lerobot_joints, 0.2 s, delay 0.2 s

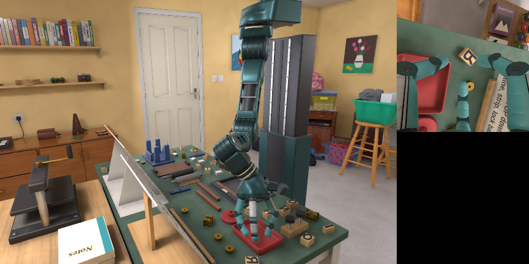R joints -40 22 78 42 -102 55, 384 375 82, 19 36 -91, 96 -27 9, 51, tips 0 -34 153, 29 17 152, -30 17 152. Torso joints 792. Base. Camera 784 806 526, -45 -85 -26, -88 48 -3
{"j1.pos": -39.6, "j2.pos": 22.5, "j3.pos": 78.4, "j4.pos": 41.8, "j5.pos": -102.5, "j6.pos": 54.9, "grip.pos": 35, "thumb_x.pos": 0.0, "thumb_y.pos": -34.1, "thumb_z.pos": 152.7, "index_x.pos": 29.4, "index_y.pos": 17.0, "index_z.pos": 152.5, "middle_x.pos": -29.5, "middle_y.pos": 17.0, "middle_z.pos": 152.2, "t1.pos": 792.0, "forward.pos": 0.0, "left.pos": 0.0, "turn_left.pos": 0.0}

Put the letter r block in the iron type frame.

{"j1.pos": -41.0, "j2.pos": 28.5, "j3.pos": 66.7, "j4.pos": 33.9, "j5.pos": -100.0, "j6.pos": 41.5, "grip.pos": 35, "thumb_x.pos": 0.0, "thumb_y.pos": -33.8, "thumb_z.pos": 152.7, "index_x.pos": 30.1, "index_y.pos": 17.6, "index_z.pos": 153.2, "middle_x.pos": -30.1, "middle_y.pos": 17.6, "middle_z.pos": 152.9, "t1.pos": 792.1, "forward.pos": 0.0, "left.pos": 0.0, "turn_left.pos": 0.0}
